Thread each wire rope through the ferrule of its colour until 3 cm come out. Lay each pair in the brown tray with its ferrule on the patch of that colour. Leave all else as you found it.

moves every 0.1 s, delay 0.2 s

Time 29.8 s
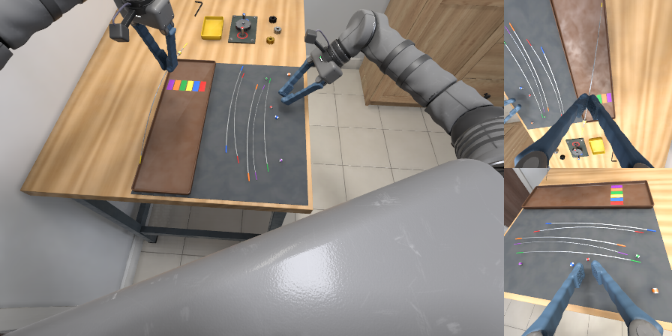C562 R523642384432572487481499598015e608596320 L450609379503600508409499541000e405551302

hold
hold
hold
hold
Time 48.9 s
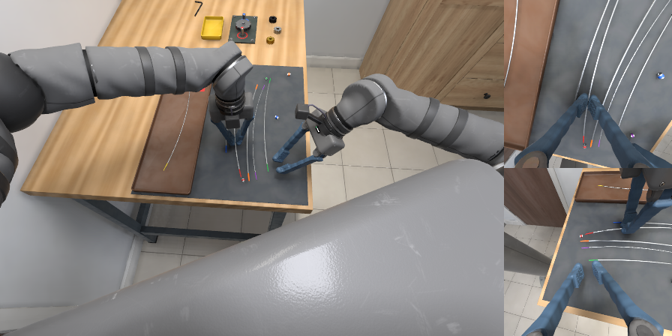C562 R517644329439578486476500597018e629591295 L489650352500600504599500510001e422558307

L501500500501500500500
hold
hold
L500501499499500500500
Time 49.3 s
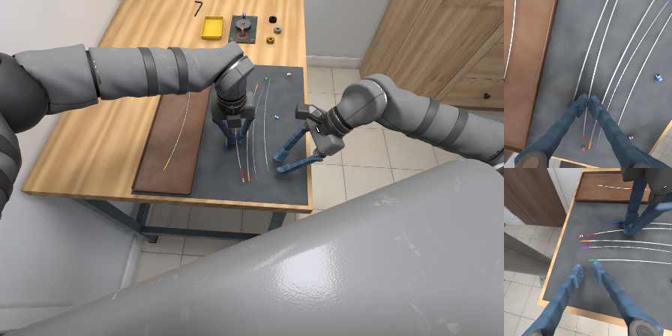C562 R517644329439578486476500597018e629591295 L489650352500600505599500510001e422558307

L500501497
L501502496498500500500
L501502495497500500500
hold
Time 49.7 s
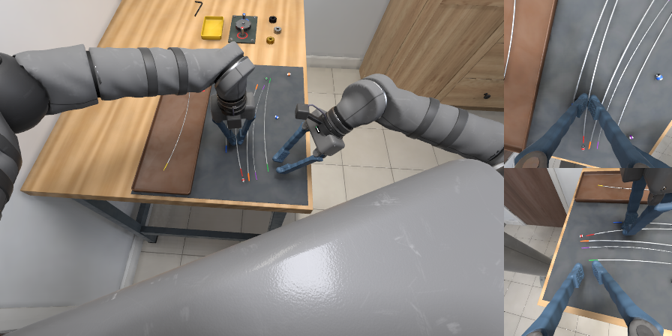C562 R517644329439578485476500597018e629591295 L489650351500600504599500510001e422558307

hold
L500500499
hold
hold
L500500499
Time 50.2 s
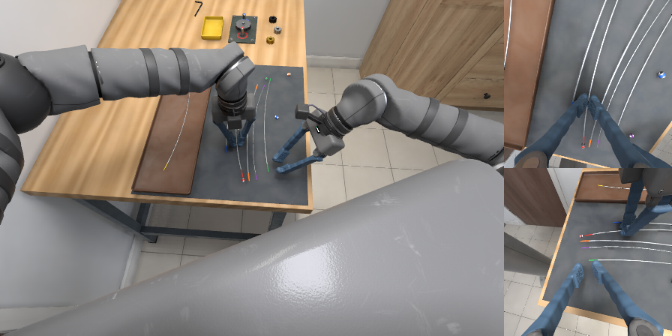C562 R517644329439578485476500597018e629591295 L489651351500600502599500510001e422558307

L500500498
L500500497
L500500496
L501501495
L501501495
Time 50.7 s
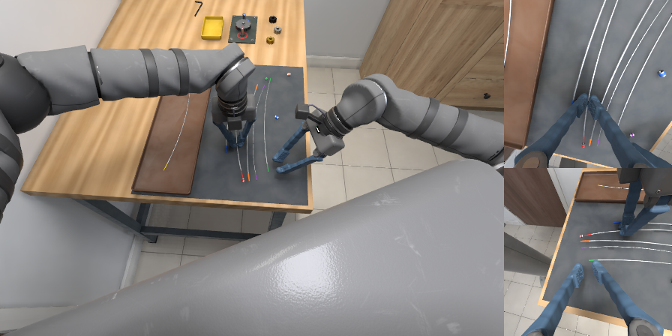C562 R517644329439578485476500597018e629591295 L489651350500600502599500510001e422558307

L502501493
L502500491
L503500488
L503500486
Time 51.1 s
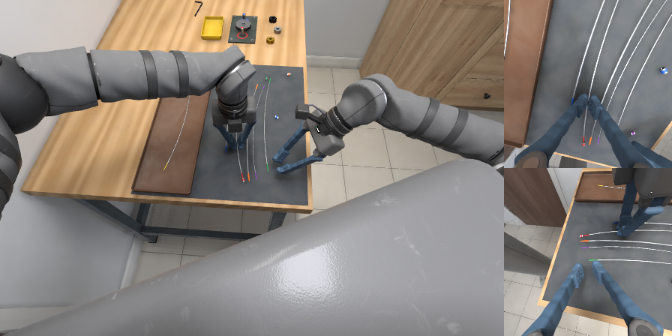C562 R517644329439578485476500597018e629591295 L490651348500600502599500510001e421558307

L504500483
L505501481
L505501480
L505501480
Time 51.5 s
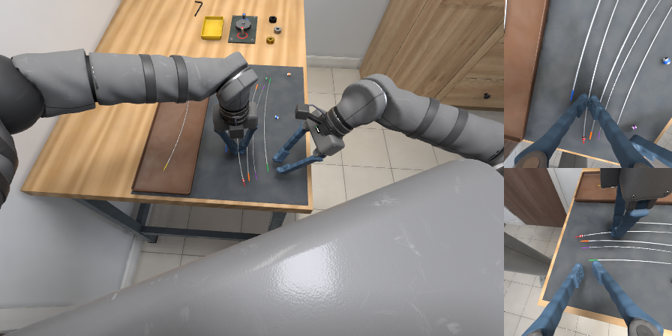C562 R517644329439578485476500597018e629591295 L491651342500600502599500510001e420558307

L504500484
L503500488
hold
L500500497
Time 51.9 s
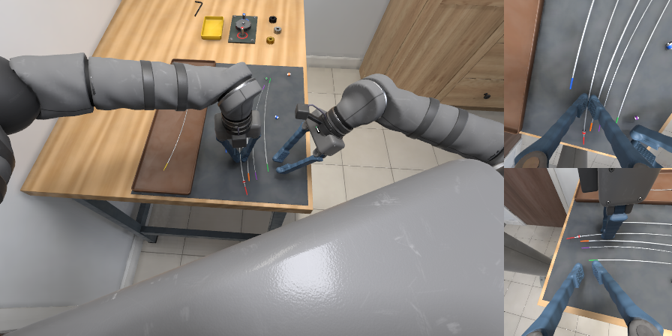C562 R517644329439578485476500597018e629591295 L492651337500600502599500510001e419558307

hold
hold
hold
hold
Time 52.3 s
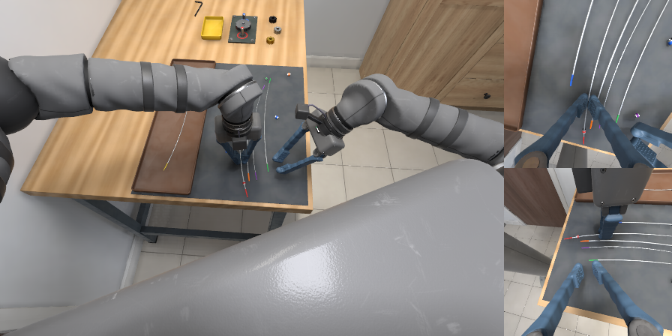C562 R517644329439578485476500597018e629591295 L492651337500600502599500510001e419558307

hold
hold
hold
L501500498
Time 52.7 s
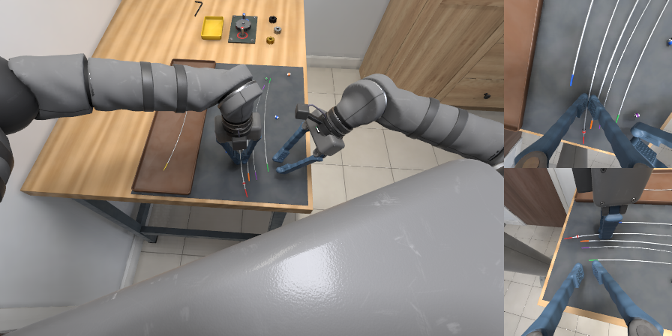C562 R517644329439578485476500597018e629591295 L492651337500600502599500510001e419558307

L501500496501500500500
L502500494
L502500493
L501500494
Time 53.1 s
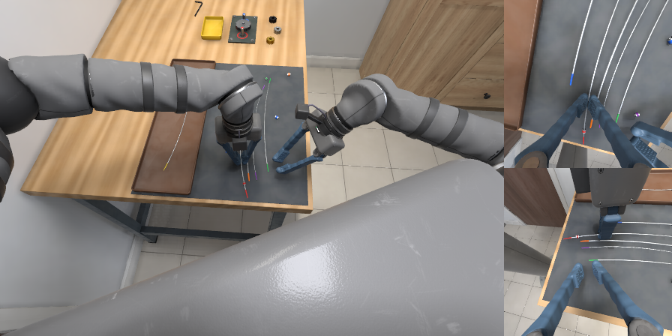C562 R517644329439578485476500597018e629591295 L493651336500600503599500510001e419558307

hold
L500500498
hold
hold
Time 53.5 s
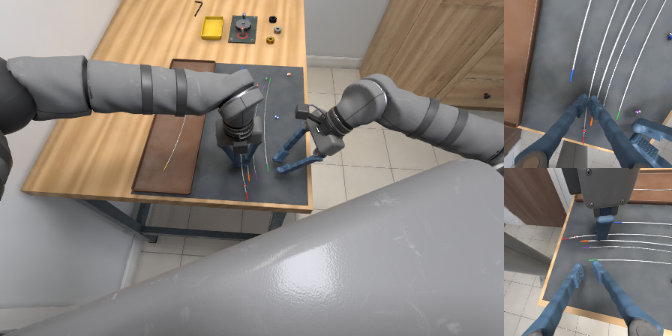C562 R517644329439578485476500597018e629591295 L493651335500600503599500510001e419558307

hold
hold
hold
hold
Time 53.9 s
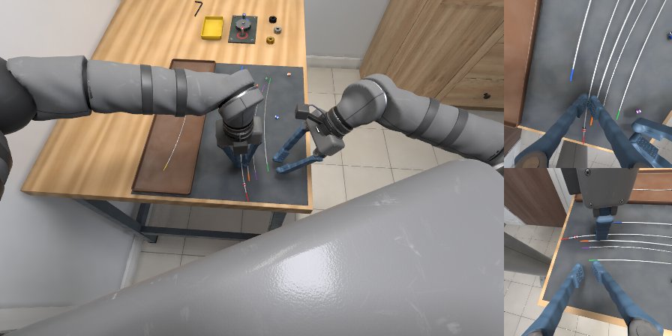C562 R517644329439578485476500597018e629591295 L493651334500600503599500510001e419558307

hold
hold
hold
hold
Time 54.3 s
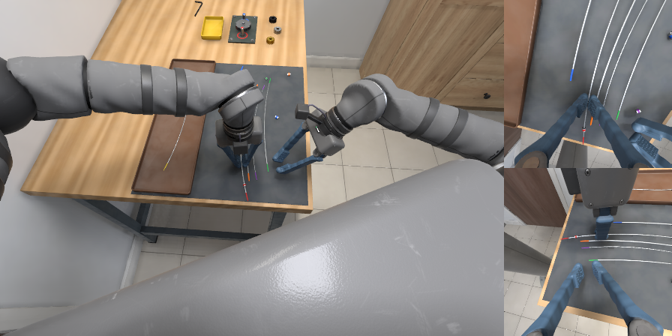C562 R517644329439578485476500597018e629591295 L493651334500600503599500510001e419558307

hold
hold
hold
hold
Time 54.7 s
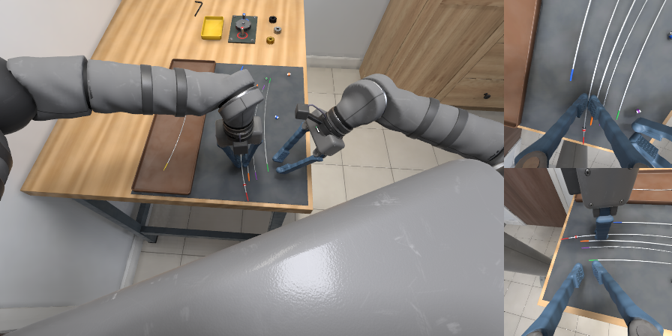C562 R517644329439578485476500597018e629591295 L493651334500600503599500510001e419558307

hold
hold
hold
hold
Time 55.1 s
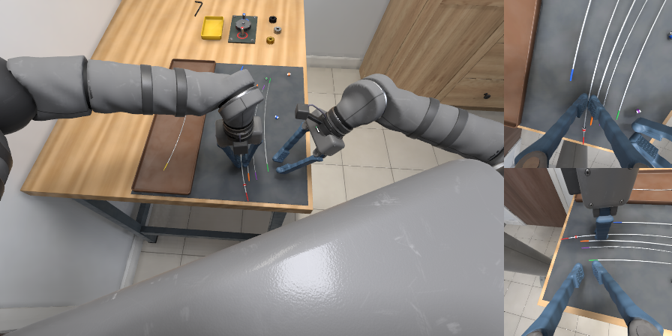C562 R517644329439578485476500597018e629591295 L493651334500600503599500510001e419558307

hold
hold
hold
hold
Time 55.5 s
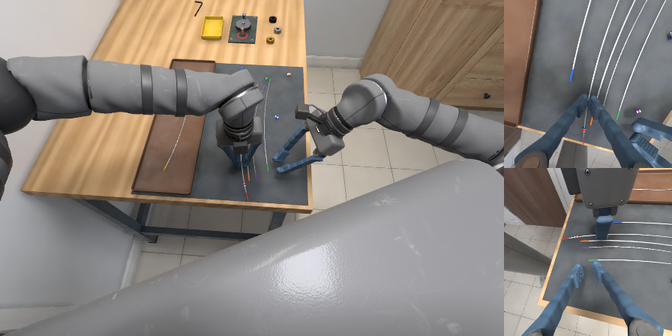C562 R517644329439578485476500597018e629591295 L493651334500600503599500510001e419558307

hold
hold
hold
hold
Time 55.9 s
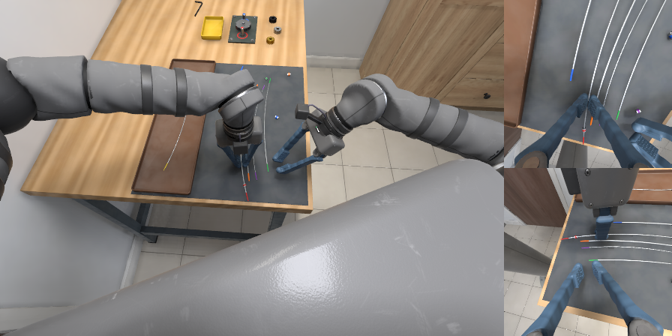C562 R517644329439578485476500597018e629591295 L493651334500600503599500510001e419558307

hold
hold
hold
hold
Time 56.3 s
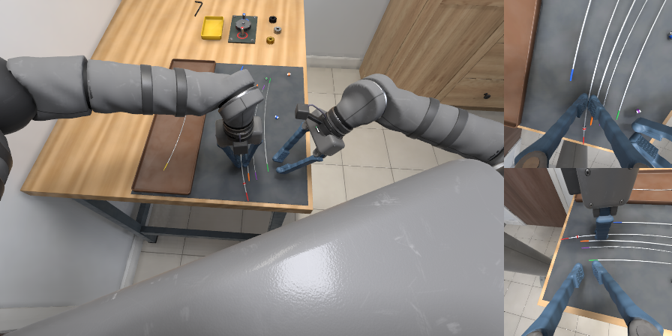C562 R517644329439578485476500597018e629591295 L493651334500600503599500510001e419558307

hold
hold
hold
hold
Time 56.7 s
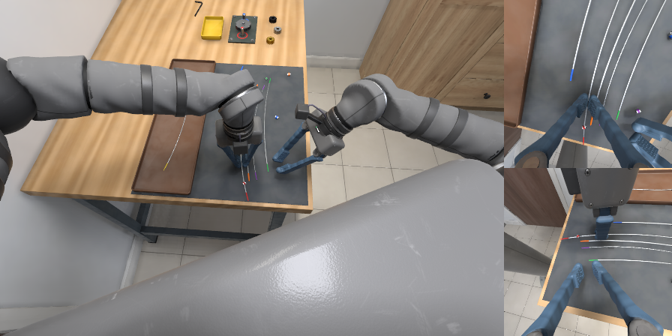C562 R517644329439578485476500597018e629591295 L493651334500600503599500510001e419558307

hold
hold
hold
hold
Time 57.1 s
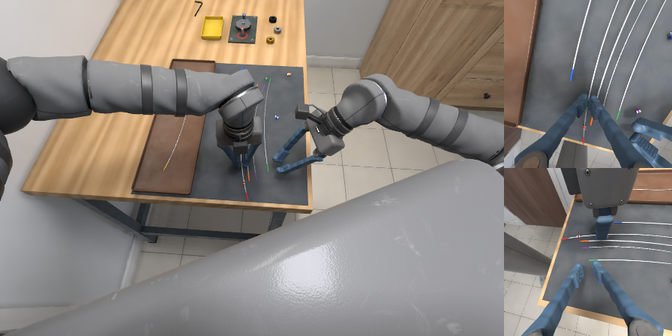C562 R517644329439578485476500597018e629591295 L493651334500600503599500510001e419558307

hold
hold
hold
hold
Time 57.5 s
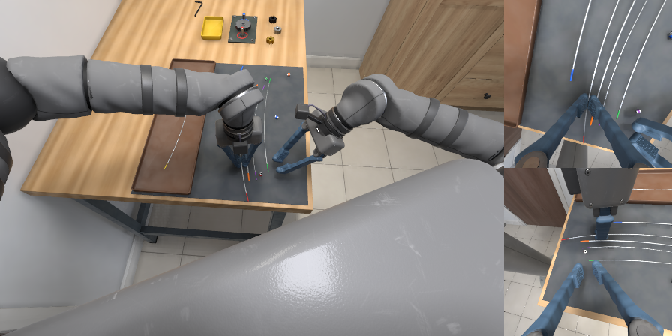C562 R517644329439578485476500597018e629591295 L493651334500600503599500510001e419558307

hold
hold
hold
hold
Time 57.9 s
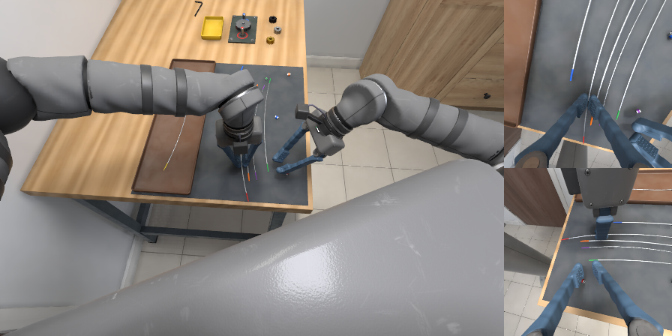C562 R517644329439578485476500597018e629591295 L493651334500600503599500510001e419558307

hold
hold
hold
hold
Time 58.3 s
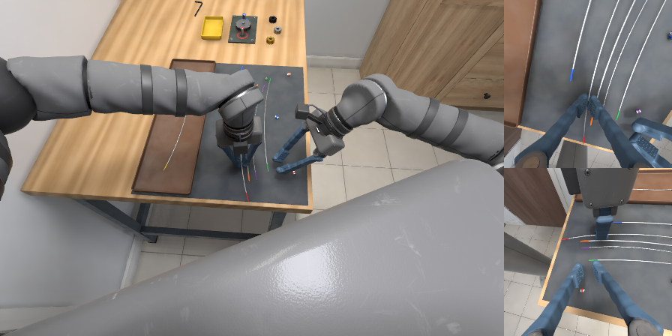C562 R517644329439578485476500597018e629591295 L493651334500600503599500510001e419558307

hold
hold
hold
hold
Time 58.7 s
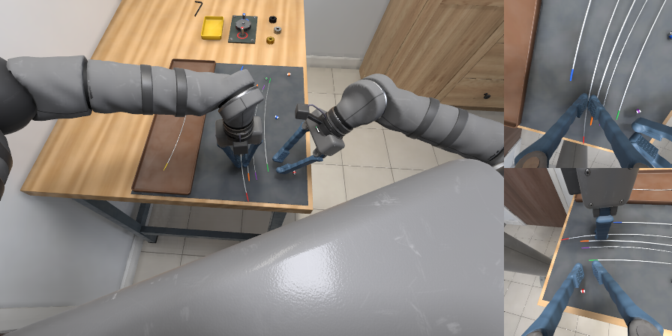C562 R517644329439578485476500597018e629591295 L493651334500600503599500510001e419558307

hold
R507500500501500496497 L497499511
R515500500502501491500 L495498523
R526499500503502487500 L492496535e504501501
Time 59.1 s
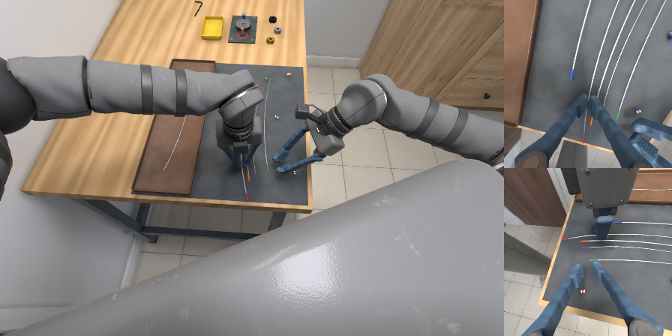C562 R518644329440578486477500597018e629591295 L493651335500600503599500510001e419558307

R533499499503503486500 L491495540
R534499499502503492500 L491494538
R531498499500503499500e523451492 L491495535500499500500
R528497499499502506500e523446489 L492495531
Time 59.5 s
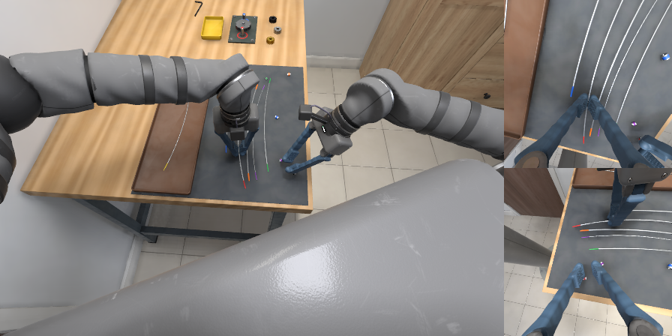C562 R526644328450586490479500598015e633582296 L490650346500600503599500510001e421558307

R523497499498502510500e520456484 L492495530
R519497499498501512500e515478475 L493495531500500500500
R515498500498501510500e510495474 L494496526
R510499500499501507500e506502481
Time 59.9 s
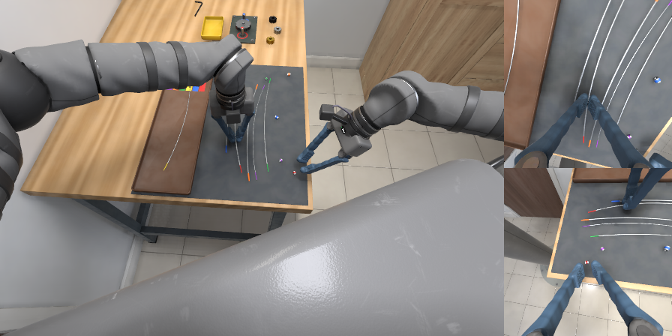C562 R535643328442581489481500598015e639569291 L488648357500600502599500511001e424557308

Re503501490 L498499508
hold
hold
R500500500
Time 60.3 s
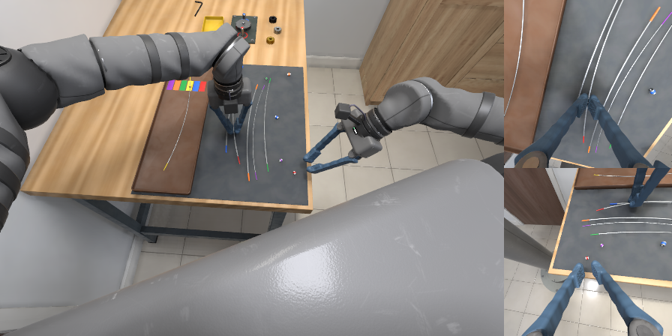C562 R537643328438578489482499598015e641569287 L487648360500600502599500511001e425557308

hold
R493501499
R484504497499499500500
R476509495
R471513495
